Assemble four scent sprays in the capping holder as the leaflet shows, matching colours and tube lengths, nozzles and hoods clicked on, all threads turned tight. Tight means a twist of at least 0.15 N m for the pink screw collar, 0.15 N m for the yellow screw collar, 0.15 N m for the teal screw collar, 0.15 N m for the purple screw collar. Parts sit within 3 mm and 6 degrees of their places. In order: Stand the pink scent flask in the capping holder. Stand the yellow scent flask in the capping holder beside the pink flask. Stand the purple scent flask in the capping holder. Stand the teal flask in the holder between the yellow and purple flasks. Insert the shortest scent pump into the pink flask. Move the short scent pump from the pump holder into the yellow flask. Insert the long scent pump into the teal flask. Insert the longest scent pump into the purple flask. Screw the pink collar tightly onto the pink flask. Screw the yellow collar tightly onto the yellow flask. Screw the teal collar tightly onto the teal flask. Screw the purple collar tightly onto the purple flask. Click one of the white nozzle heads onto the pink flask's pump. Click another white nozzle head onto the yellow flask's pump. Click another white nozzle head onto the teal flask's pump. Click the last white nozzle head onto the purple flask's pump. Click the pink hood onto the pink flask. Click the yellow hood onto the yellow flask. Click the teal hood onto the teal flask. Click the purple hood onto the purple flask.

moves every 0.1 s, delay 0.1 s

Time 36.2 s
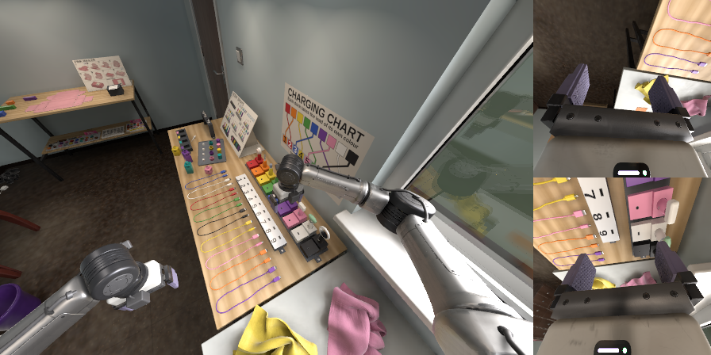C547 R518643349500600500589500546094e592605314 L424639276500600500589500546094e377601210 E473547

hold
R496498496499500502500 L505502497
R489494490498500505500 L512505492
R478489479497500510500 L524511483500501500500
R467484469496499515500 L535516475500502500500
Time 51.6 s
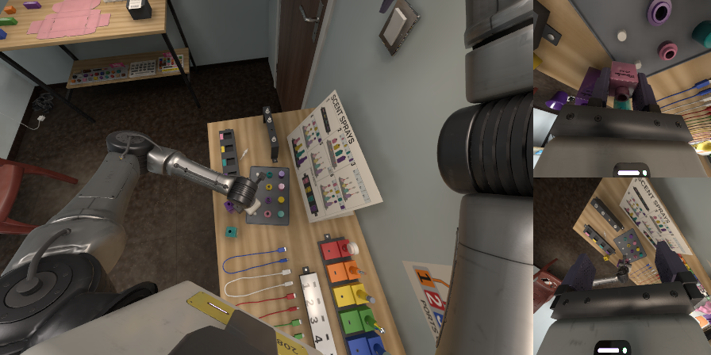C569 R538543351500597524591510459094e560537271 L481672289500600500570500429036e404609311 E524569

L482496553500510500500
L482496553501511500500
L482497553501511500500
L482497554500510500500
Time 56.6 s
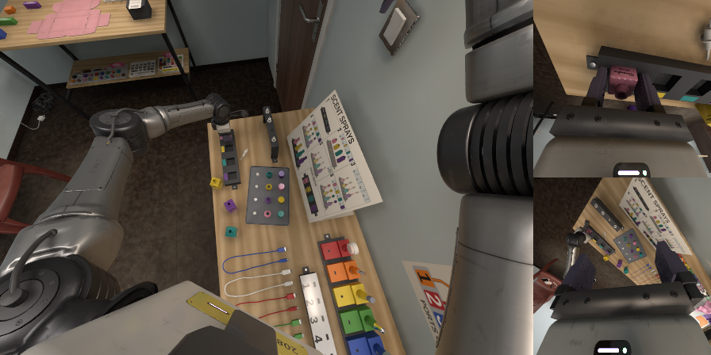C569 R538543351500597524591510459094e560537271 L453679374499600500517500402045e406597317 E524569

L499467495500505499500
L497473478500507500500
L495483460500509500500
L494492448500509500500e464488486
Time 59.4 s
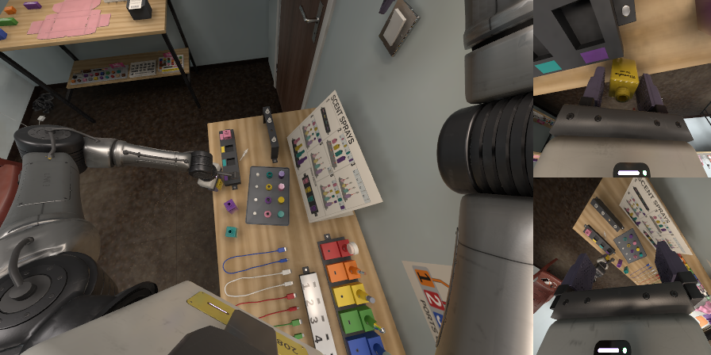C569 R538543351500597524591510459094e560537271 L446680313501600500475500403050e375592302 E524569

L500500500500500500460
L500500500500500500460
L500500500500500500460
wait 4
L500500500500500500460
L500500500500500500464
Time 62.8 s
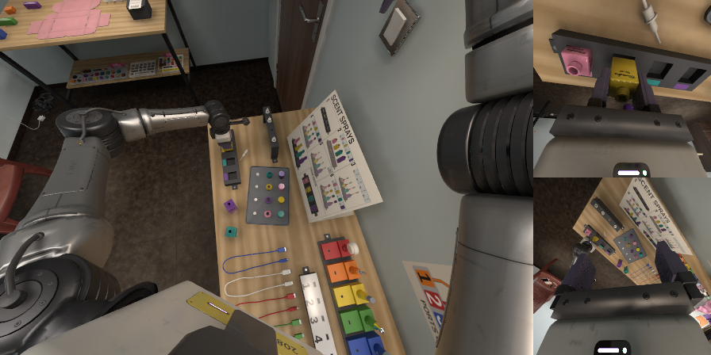C569 R538543351500597524591510459094e560537271 L456671357500600500518500402036e394592314 E524569

L499505500501501500500
L500505500
L500505500
L501504500
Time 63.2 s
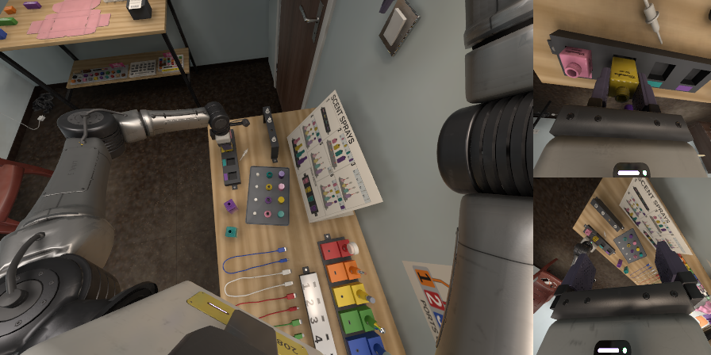C569 R538543351500597524591510459094e560537271 L456673357500600501517501401036e394593314 E524569

L500505500
L500505500
L499505500
L499505500
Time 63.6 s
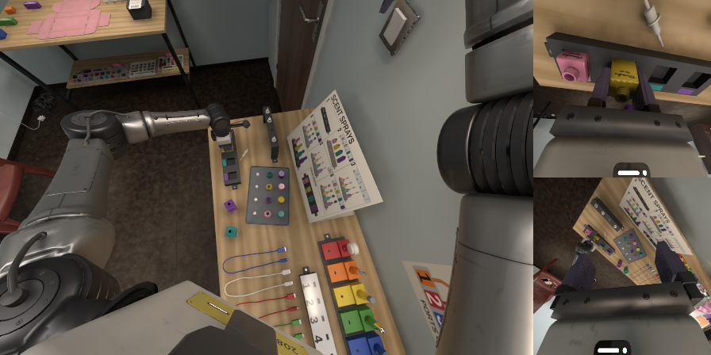C569 R538543351500597524591510459094e560537271 L456675357500600501517501401036e395594314 E524569

L500505500
L500505500
hold
L500501500
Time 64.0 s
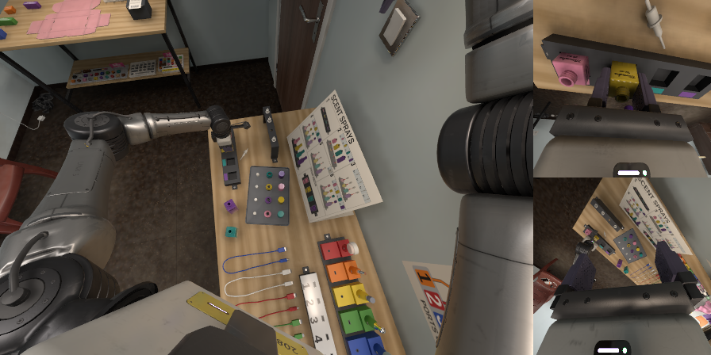C569 R538543351500597524591510459094e560537271 L456677357500600501517501401036e396595314 E524569

hold
hold
L500501500500500500510
L500501500500500500509
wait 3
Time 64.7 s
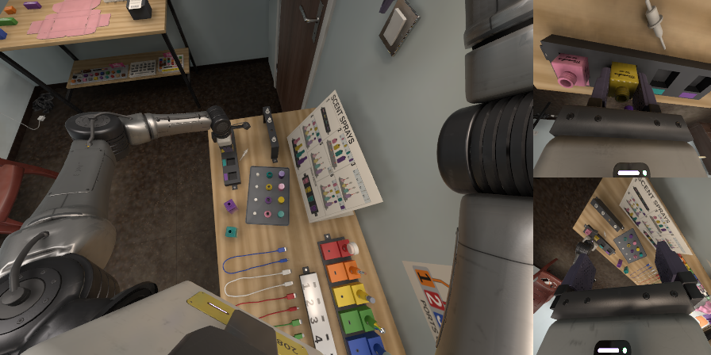C569 R538543351500597524591510459094e560537271 L456678357500600500517500401041e396596314 E524569

L500500500
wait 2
L500491500e497492501
L500481500500499500505
L500470500500498500500
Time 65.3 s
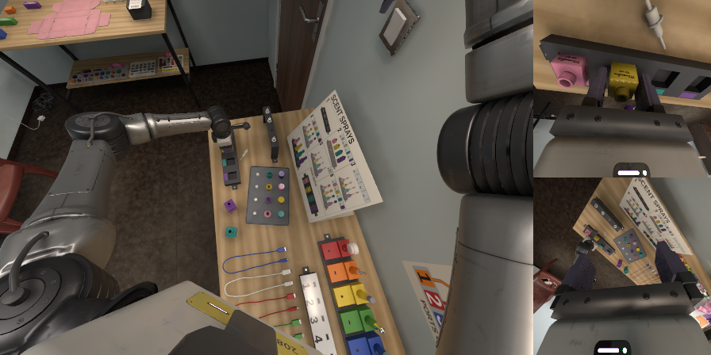C569 R538543351500597524591510459094e560537271 L456677356500600501517501401045e396595314 E524569

L500466496500497500500
L502472479500495500500
L504481462499493500500
L506489450499493500500
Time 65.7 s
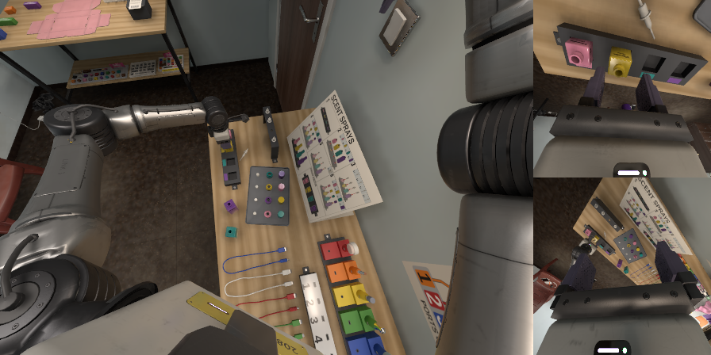C569 R538543351500597524591510459094e560537271 L456664353501600501521501402050e391589313 E524569

L507492447500493500500e486495493
L506493446499493500500
L506493447499493500500
L506494447499493500500
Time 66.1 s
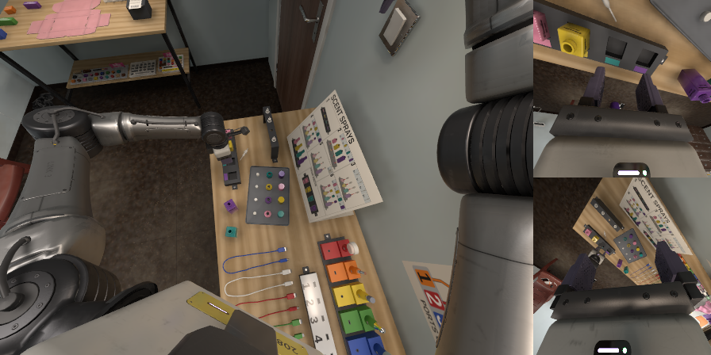C569 R538543351500597524591510459094e560537271 L459660332501600501531501405050e384587310 E524569

L507494446499493500500
L507493447499493500500
L507493447500494500500
L507495447500494500500
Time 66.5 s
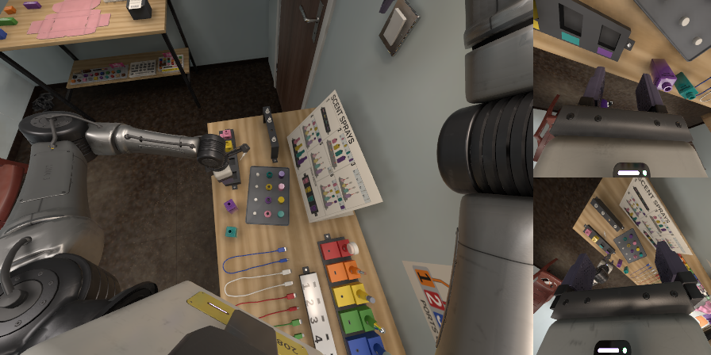C569 R538543351500597524591510459094e560537271 L461658313500600501539500408050e382589308 E524569

L506498449499494500500e510510503
L505505459499493500500e511512503
L504512473499493500500e509515500
L502516486499495500500
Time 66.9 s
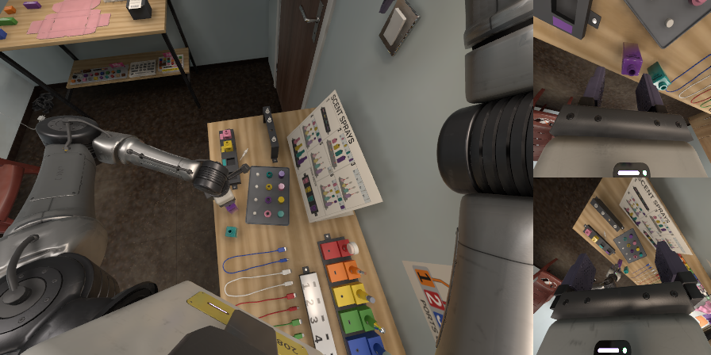C569 R538543351500597524591510459094e560537271 L463656290500600501549500413050e385593309 E524569

L500514496
L500509500
hold
hold
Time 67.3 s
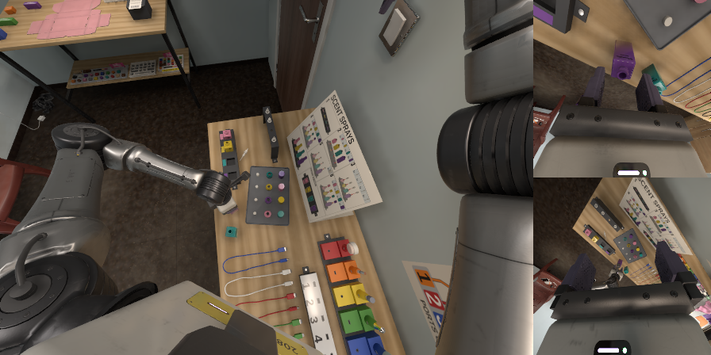C569 R538544351500597524591510459094e561537271 L464662287500600500553500415050e387598308 E524569

hold
L500506500
L500512500
L500519500500499500500
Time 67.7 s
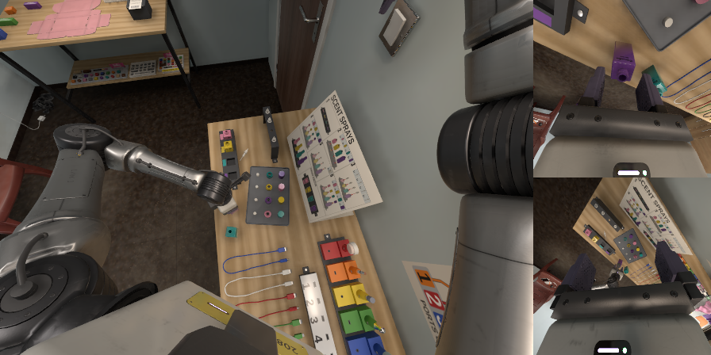C569 R538543351500597524591510459094e561537271 L464664287500600500553500415050e387598308 E524569

L500522500
L500520500
L500513500
L500506500
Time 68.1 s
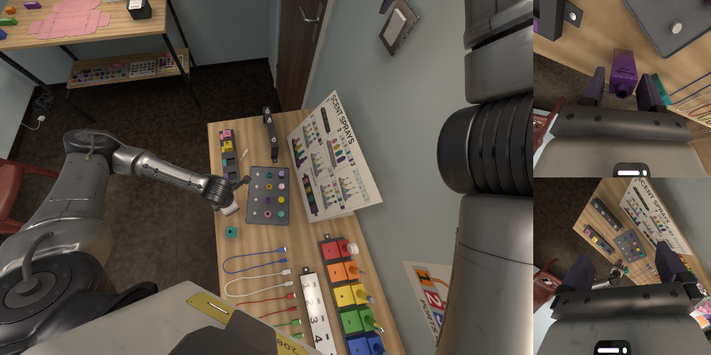C569 R538543351500597524591510459094e560537271 L464672287500600500553500415050e388602307 E524569

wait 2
L500500500500500500460
L500500500500500500460
L500500500500500500460
hold
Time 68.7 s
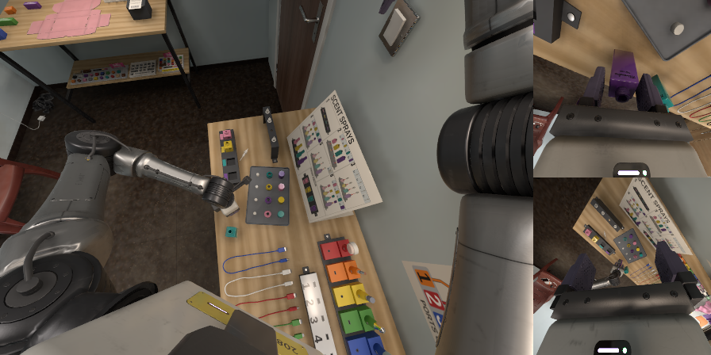C569 R538543351500597524591510459094e560537271 L464673287500600500553500415049e388603306 E524569

L500500500500500500460
L500500500500500500464
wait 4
L500492500500501500500
L500485501500502500500
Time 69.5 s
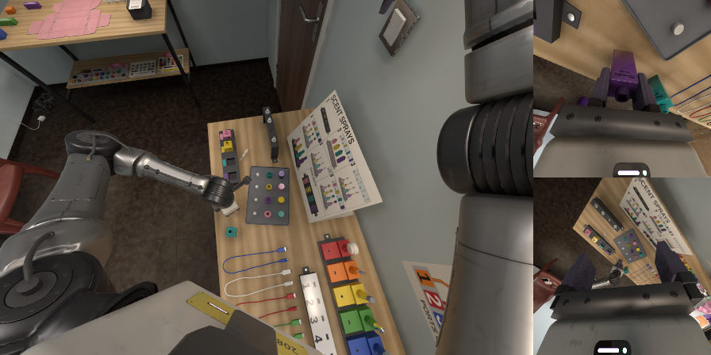C569 R538543351500597524591510459094e560537271 L464673287500600500553500415036e388603306 E524569

L500480508500506500500
L499480517500510500500
L498481531500511501500
L497484542500510501500e494476506
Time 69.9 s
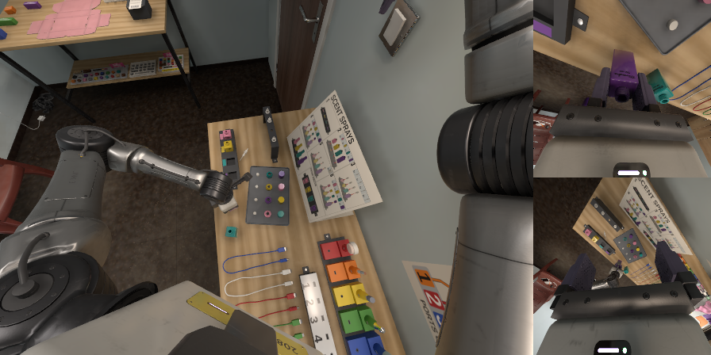C569 R538543351500597524591510459094e560537271 L464666290501600500546500411036e387599308 E524569

L497486549500509500500
L497488550501508499500
L497491548501509500500
L497495543500510500500
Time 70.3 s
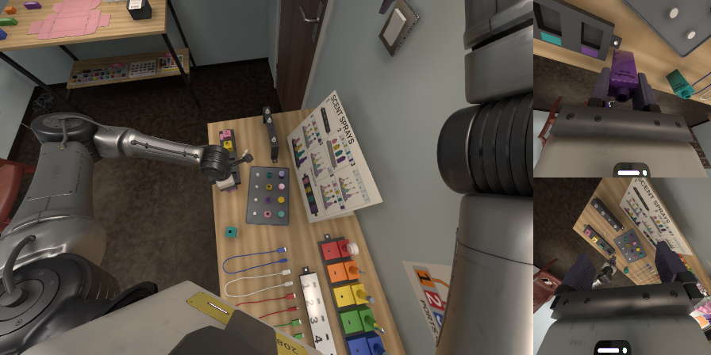C569 R538543351500597524591510459094e561537271 L463660309500600500534500406036e384590309 E524569

L498504530500511500500
L499512517501510500500
L499515506501506500500
L500513501500502500500
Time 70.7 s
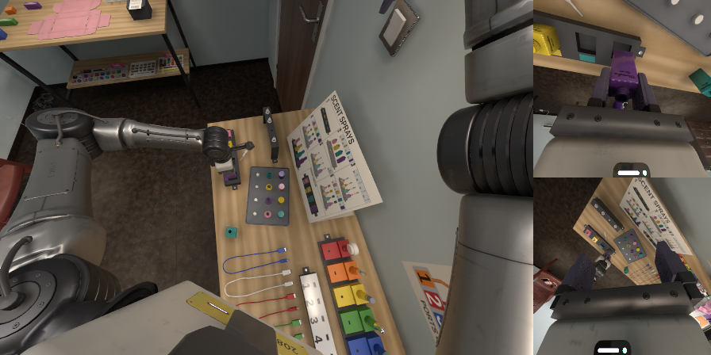C569 R538543351500597524591510459094e560537271 L462660321500600500521500402036e385589310 E524569

L500507500
hold
L500500500
hold
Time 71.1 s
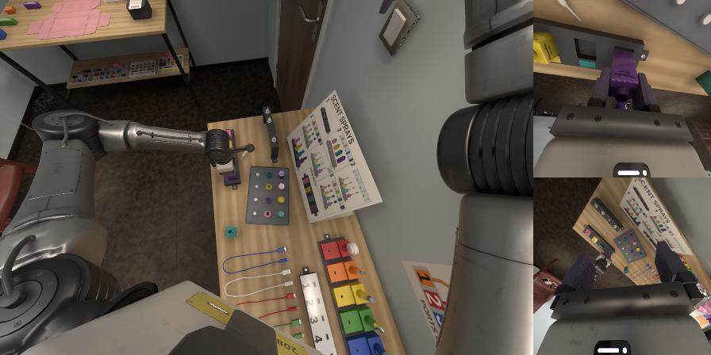C569 R538543351500597524591510459094e560537271 L462665322500600500518500402036e386590310 E524569

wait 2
L500501500
L500503500
L500504499
L500504500
L500504500
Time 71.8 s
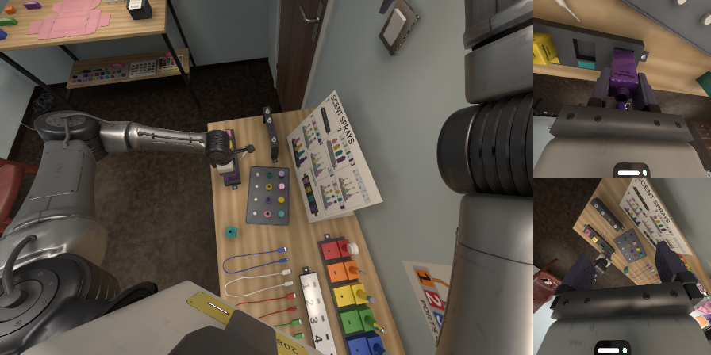C569 R538543351500597524591510459094e560537271 L462666322500600500518500402036e386591310 E524569

L500505501
L500505500
L500505500
L500504500
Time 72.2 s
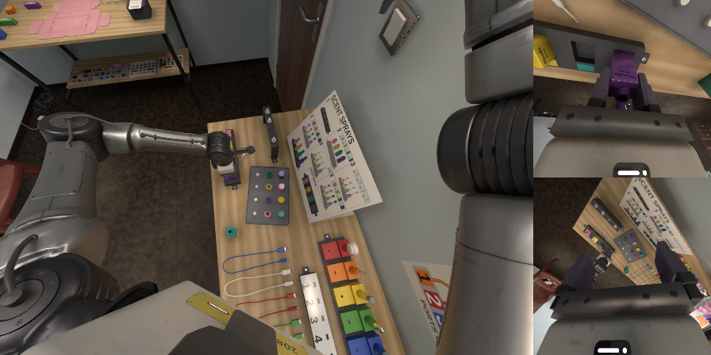C569 R538543351500597524591510459094e560537271 L462668322500600500518500402036e387592310 E524569

L500504500
L500505500
L500505500
L500503500
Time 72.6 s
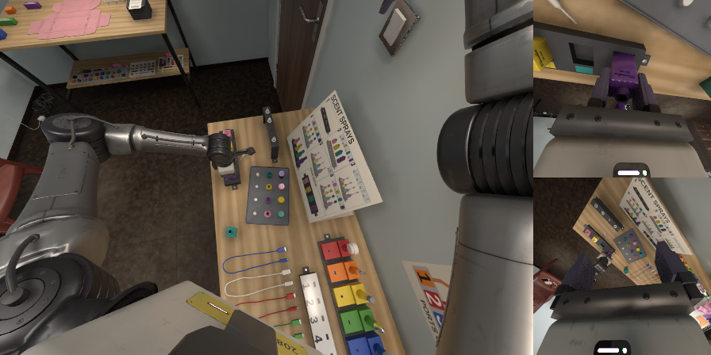C569 R538543351500597524591510459094e560537271 L462670322500600500518500402036e387593310 E524569

hold
hold
L500500500500501500510
L500500500500501500509
hold
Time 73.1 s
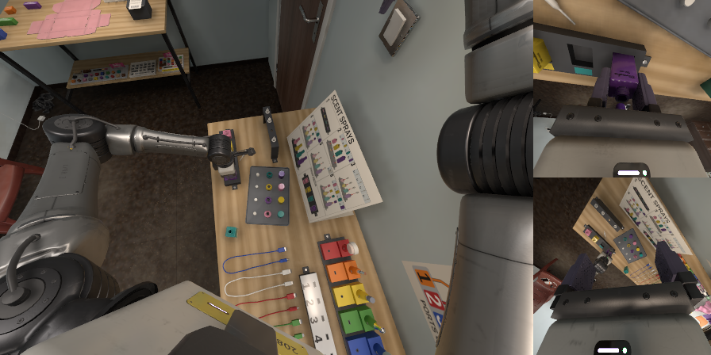C569 R538543351500597524591510459094e560537271 L462671322500600500518500402036e387593310 E524569

hold
hold
hold
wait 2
L500491500e499493502
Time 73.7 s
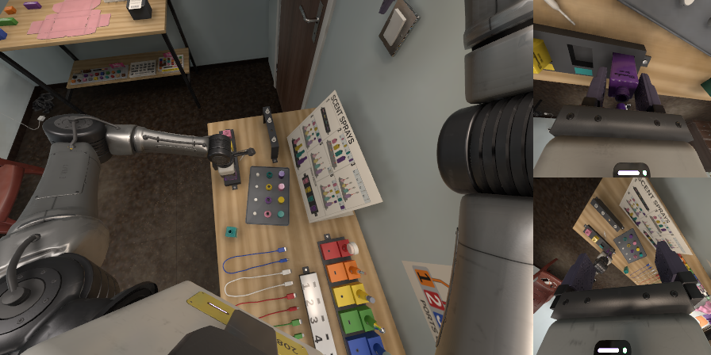C569 R538543351500597524591510459094e560537271 L462671322500600500517500401045e387593310 E524569

L500480500500500500505
L499471500500501502500
L499470496500502505500
L500476482500504510500
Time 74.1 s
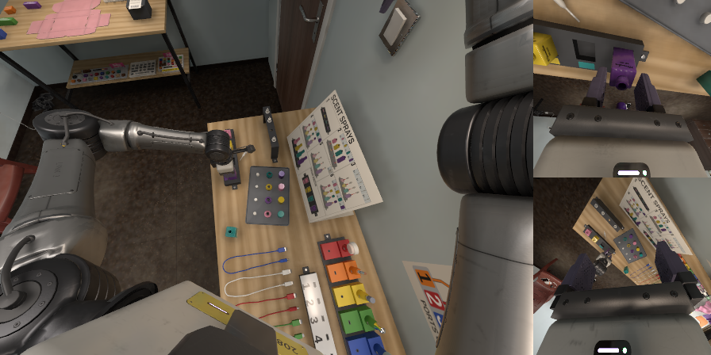C569 R538543351500597524591510459094e560537271 L462664322499600500517500401048e386589311 E524569

L502486465499505513500
L503494451499506514500
L504498444499505512500e526510510
L503499441499506513500e532513511
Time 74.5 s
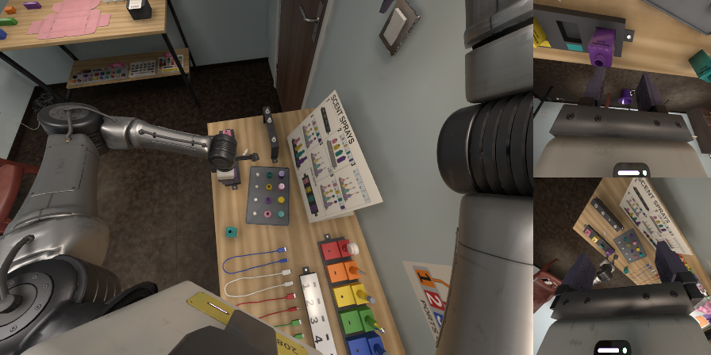C569 R538543351500597524591510459094e560537271 L462657312486599500511502401050e391588314 E524569

L503499441499506514500e540516512
L504499442499506513500
L505499442499505512500e553519509
L504501443499505512500e564510511
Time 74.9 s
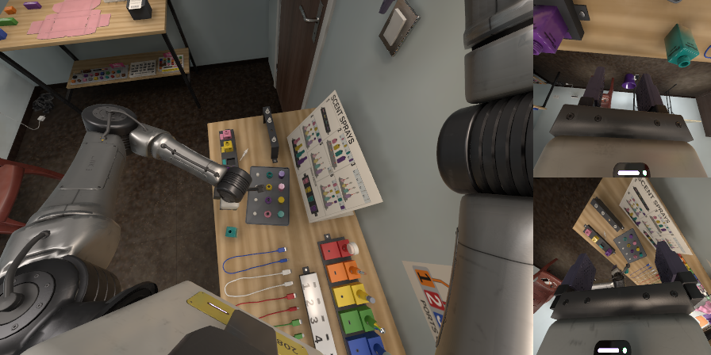C569 R538543351500597524591510459094e560537271 L463656286466594502501503400050e406595318 E524569

L503503448499505513500e573502510
L502508462499505513500e566501504
L500513477499505513500e547508497
L499516489499503509500e525511495
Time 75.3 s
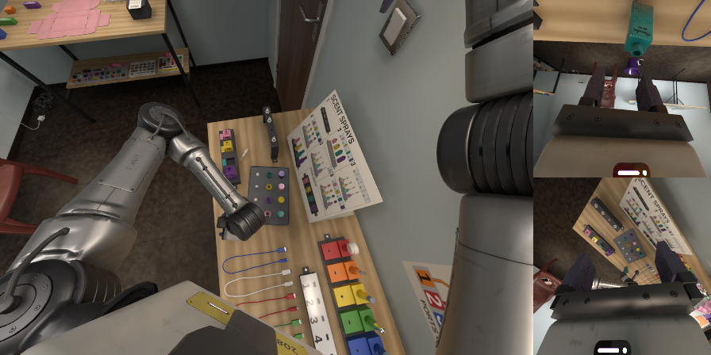C569 R538543351500597524591510459094e560537271 L464657265450587505493502400050e433598321 E524569

L499515496e508510496
L500509500
L500504501
hold
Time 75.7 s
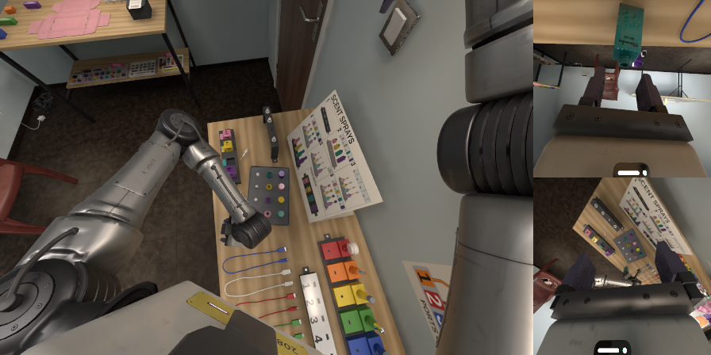C569 R538543351500597524591510459094e560537271 L464663263444582506490500400050e439601320 E524569

hold
L500500500500501500500
hold
L500501500
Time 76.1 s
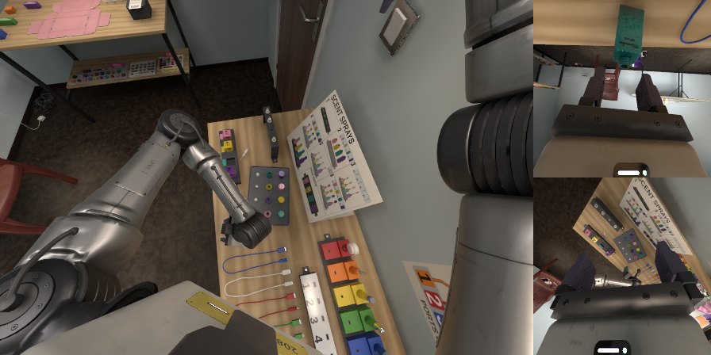C569 R538543351500597524591510459094e560537271 L464663263444582506490500401050e439601320 E524569

L500506499
L500512499
L500519499
L500522500
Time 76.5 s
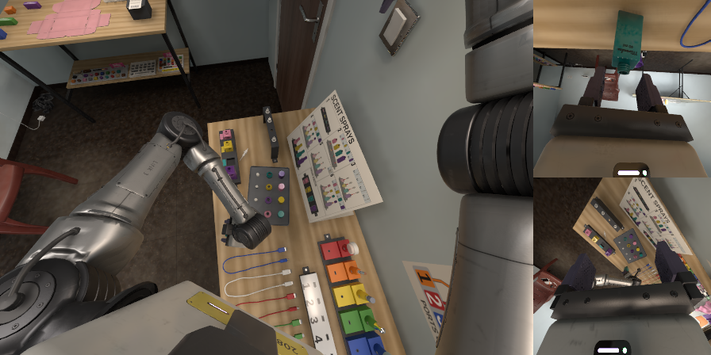C569 R538543351500597524591510459094e560537271 L464665262444582506490500401050e440603319 E524569

L500519500
L500513500
L500506500
hold
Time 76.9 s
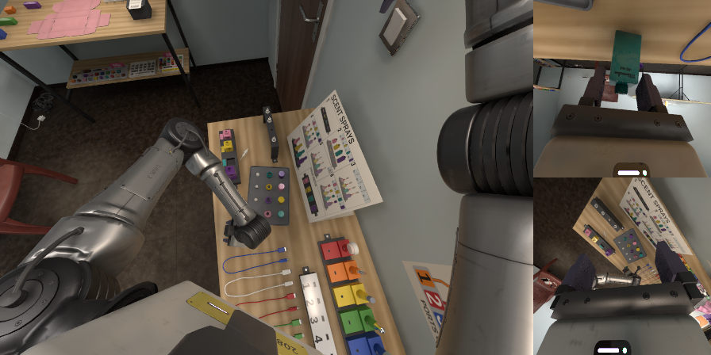C569 R538543351500597524591510459094e560537271 L464673262444582506490500401050e439607317 E524569

hold
L501500500500500500460
L501500500500500500460
L500500500500500500460
L500500500500500500460
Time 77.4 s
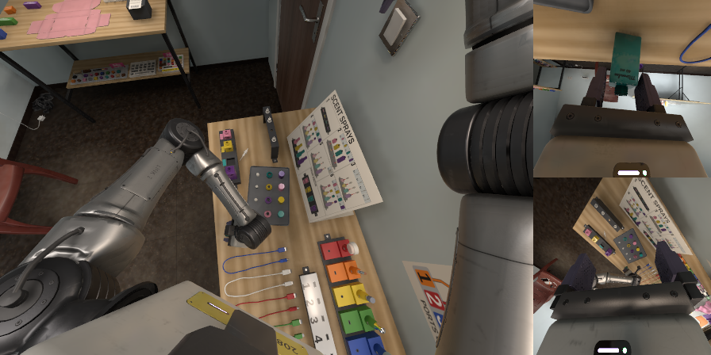C569 R538543351500597524591510459094e560537271 L464673262444582506490500401041e440607317 E524569

L500500500500500500463
L500500500
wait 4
L500490500
L500478501500499500500
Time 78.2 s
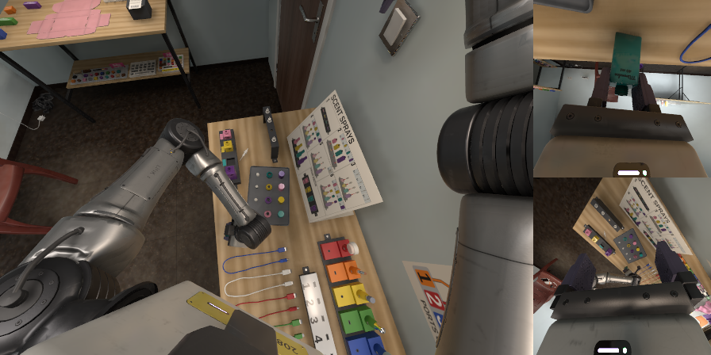C569 R538543351500597524591510459094e560537271 L464673262444582506490500401036e440607317 E524569

L500463505500497500500
L499455511500496500500
L497458527500496500500
L495468543500496501500
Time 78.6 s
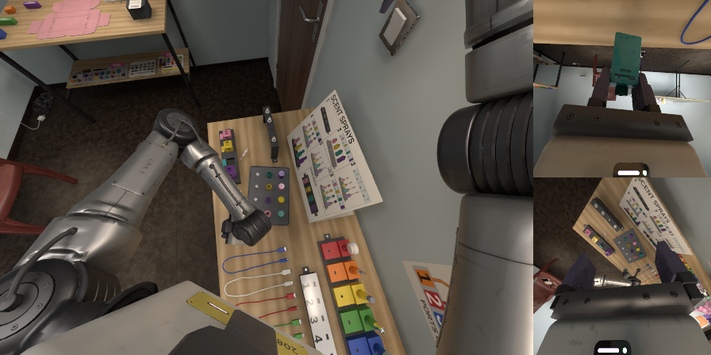C569 R538543351500597524591510459094e560537271 L464660264444583504493500400036e437599320 E524569

L494478553500496501500
L494485556500496500500
L495488556500496500500
L495488556501496500500e473474500
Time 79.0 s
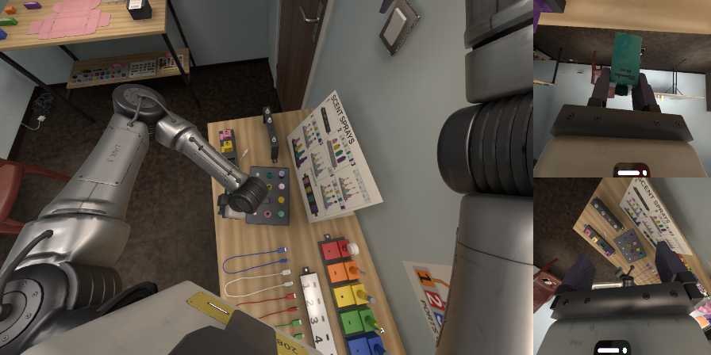C569 R538543351500597524591510459094e560537271 L462650284444583500499500400036e423585324 E524569

L495488556501497500500e477477499
L495489557500497500500e482481498
L495489557500496500500e486485498
L495490557501496500500e491486499
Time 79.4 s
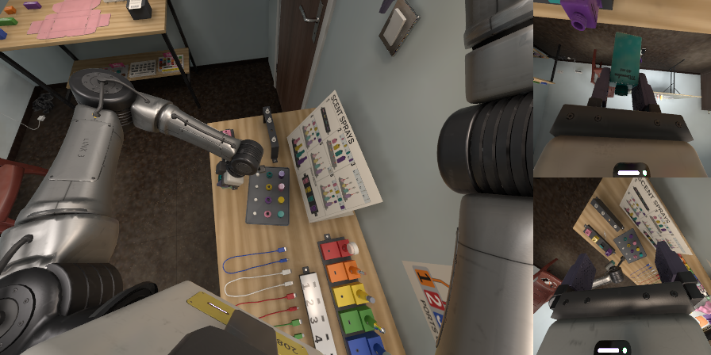C569 R538543351500597524591510459094e561537271 L460645307444583497504499400036e412576324 E524569

L495493556501496500500
L494500555501496500500
L496519544500496500500
L497537531500495500500
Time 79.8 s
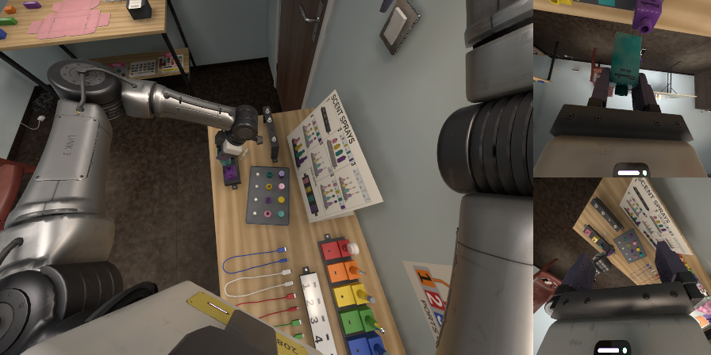C569 R538543351500597524591510459094e560537271 L458642331444583494511500401036e410571323 E524569

L499548515501496501500
L500548504501497500500e514523500
L501537499
L501523499
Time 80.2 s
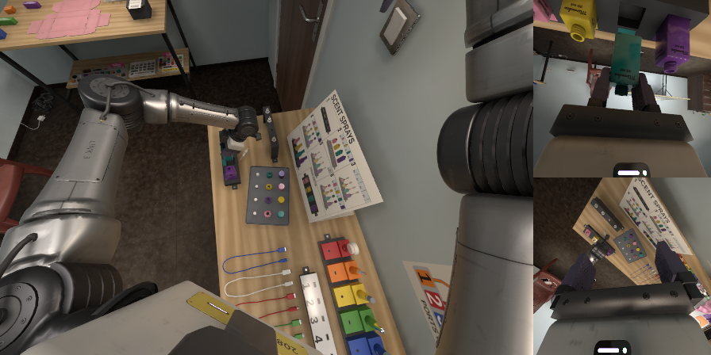C569 R538543351500597524591510459094e560537271 L457659339444582490517500401036e415580324 E524569

L501511500
L500504500
hold
hold
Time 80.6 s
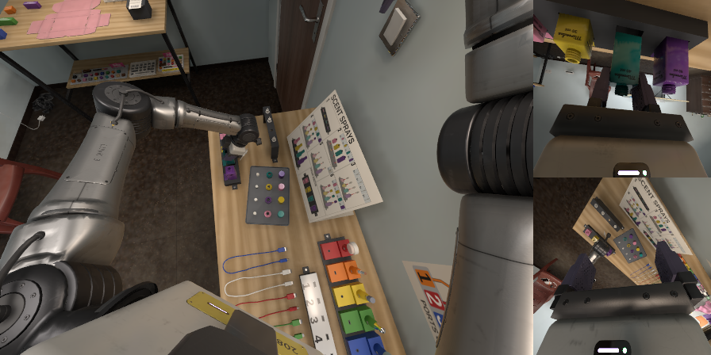C569 R538543351500597524591510459094e560537271 L457665339445583490517500401036e417584323 E524569

L500501499
L501503500500499501500
L501504500
L501505500
L500505500
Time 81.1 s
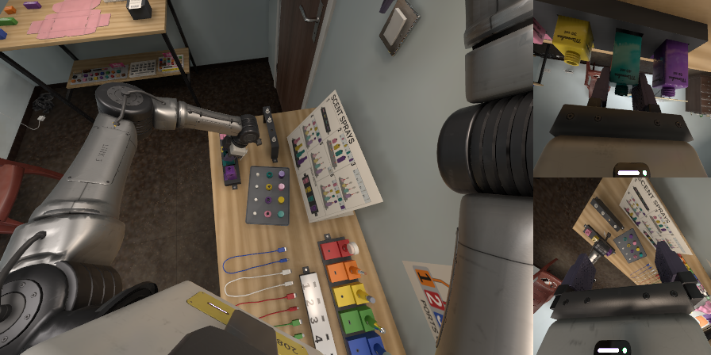C569 R538543351500597524591510459094e560537271 L458666339444582490518500402036e418585323 E524569

L500505500
L500504500
L500504500
L500505500
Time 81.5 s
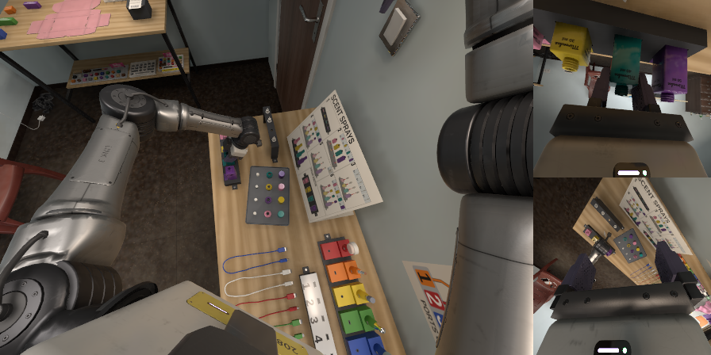C569 R538543351500597524591510459094e560537271 L458668339444582490518500402036e418586323 E524569

L500505500
L500505500
L500504501
L500503500
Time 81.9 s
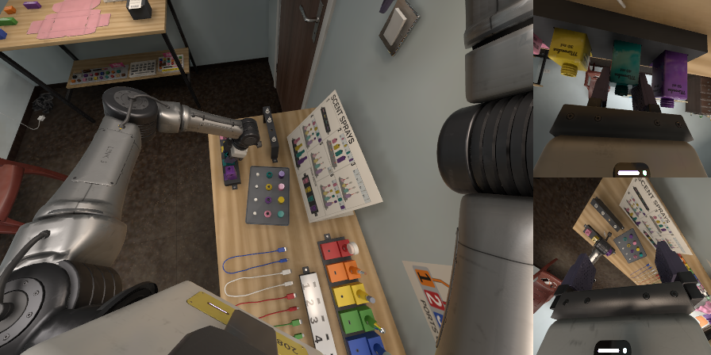C569 R538543351500597524591510459094e560537271 L458671339444582490518500402036e419587323 E524569

hold
L500500500
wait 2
L500501500500500500510
L500501500500500500509
